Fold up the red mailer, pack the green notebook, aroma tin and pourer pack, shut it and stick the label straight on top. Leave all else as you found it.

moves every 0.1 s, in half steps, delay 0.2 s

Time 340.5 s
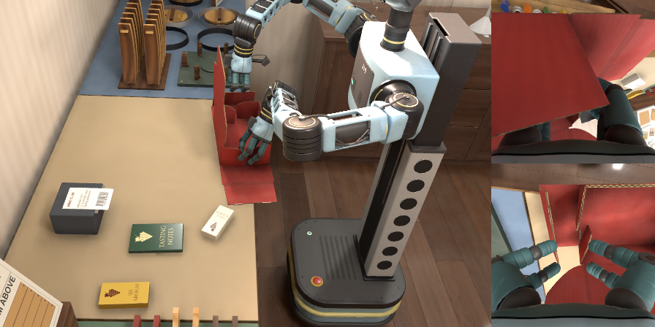C540 R503710599488599499513500401037t519473611i519526611m481527611r481474611e552645662 L512731536456583465523473406000t518509629i519495627m481499624r481511630e542667481

R513556564520500503500t500504499i500496499m500492499r500508499
R504558544514500501500t500504499i500496499m500495499r500506499
R499558526t500505500i500495500m500494500e496514500
R495558512t500505500i500495500m500496500r500503500
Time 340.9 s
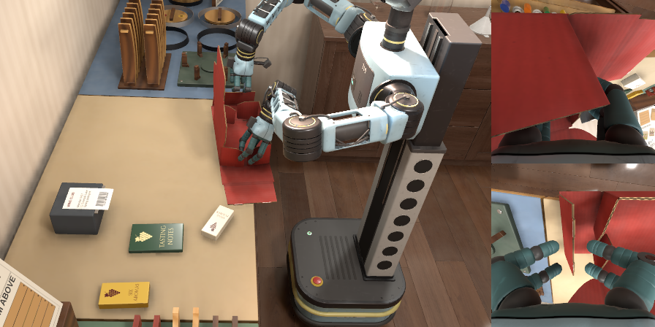C540 R505716609486599509513511401031t519477609i519524609m481523610r481477609e554647666 L512731536456583465523473406000t518509629i519495627m481499624r481511630e542667481

R494554506t500501500i500498499m500498499r500502499
R496538504t500504498i500494497m500493496r500507497
R498522502t500501499i500498499m500498499r500502499
Rt500504498i500494497m500495497r500505497
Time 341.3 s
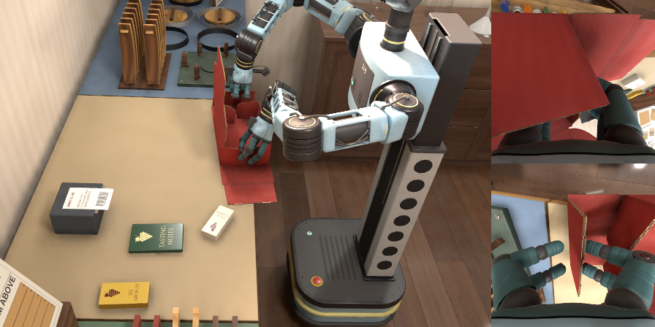C540 R504727612486598512513514402021t519482609i519519609m481517609r481483609e553650666 L512731536456583465523473406000t518509629i519495627m481499624r481511630e542667481

Rt500504498i500494497m500495497r500505497
Rt500506497i500491495m500492495r500508495
Rt500506497i500492496m500492496r500508496
Rt500502503i500499504m500499504r500501504
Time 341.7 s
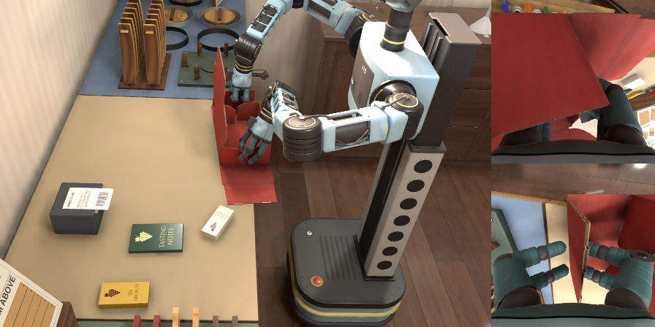C540 R504729613486598512513514402013t519485607i519514606m481513606r481487606e553650666 L512731536456583465523473406000t518509629i519495627m481499624r481511630e542667481

Rt500502503i500500505m500505505r500495505
Rt500502504i500505505
Rt500504501
Rt500505500
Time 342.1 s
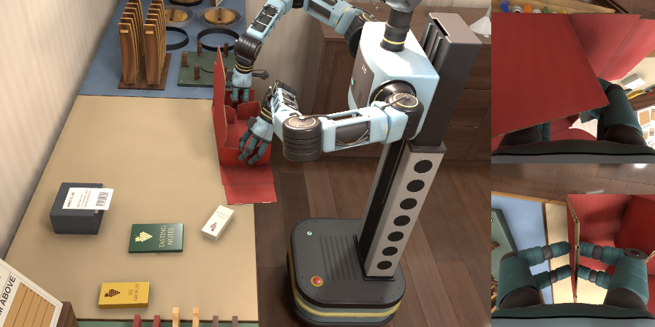C540 R504729613486598512513514402004t519489608i519509607m481509607r481491607e553650666 L512731536456583465523473406000t518509629i519495627m481499624r481511630e542667481

Rt500502500i500499500m500499500r500501500
Rt500502498i500494497m500494497r500505497
Rt500503496i500490494m500490494r500509494
Rt500505495i500489493m500489493r500511493
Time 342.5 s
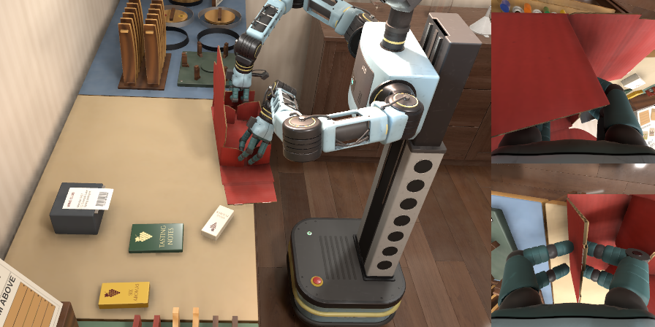C540 R504729613486598512513514402002t519494609i519512609m481513609r481487609e553650666 L512731536456583465523473406000t518509629i519495627m481499624r481511630e542667481

Ri500492494m500492494r500508495
Rt500506496i500493496m500493496r500505498
hold
hold
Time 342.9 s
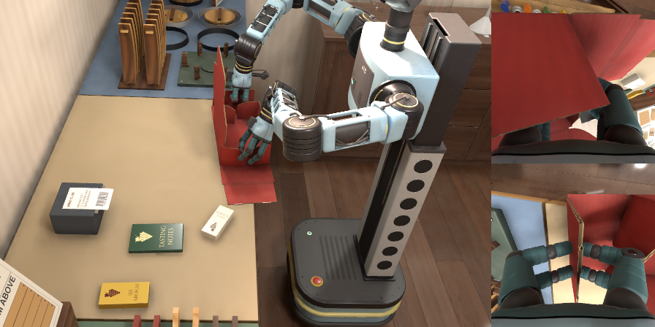C540 R504729613486598512514514402000t519494607i519508607m481508607r481494605e553650666 L512731536456583465523473406000t518509629i519495627m481499624r481511630e542667481

R510500500500506500500 L498508496500504498500
R520500499500510500500 L496508496500508498500
R530500499500516500500 L492508496500514498500
R536498498500518500500 L490508494502516498500
R536498498500518500500 L490508494502518498500
R532500499500516500500i500493495r500505496 L492508496502516498500
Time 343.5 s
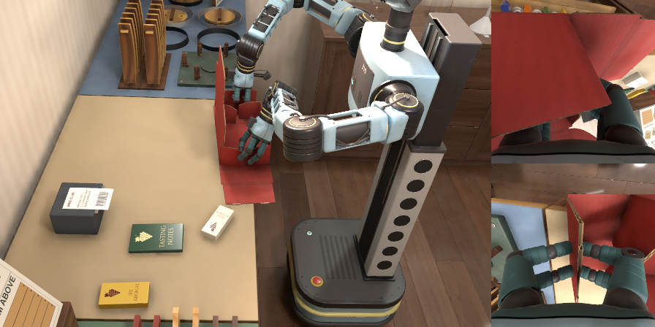C540 R507729613487598513508514401000t519494608i519508608m481508607r481494605e554650667 L511731536455583467518473406000t518509629i519495627m481499624r481511630e543667480

R522500499
L496508498500506498500
hold
hold
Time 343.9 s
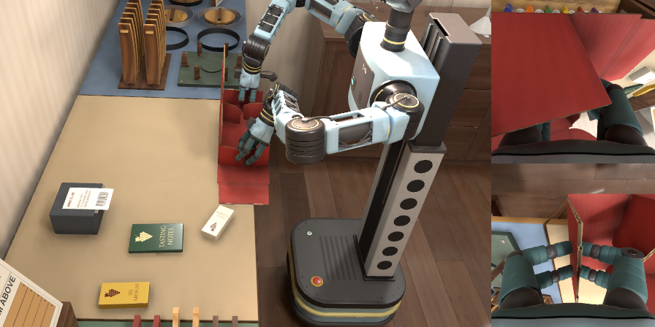C540 R512729613487598514501514401000t519494607i519508608m481508607r481494605e554650668 L510731536453583471512473404000t518509629i519495627m481499624r481511630e544666478

hold
Rt500503498i500496498m500497498r500503498
Rt500499500i500499500m500501500r500500501
Rt500498500i500502500m500502500r500498500
Rt500496500i500504500m500504500r500496500
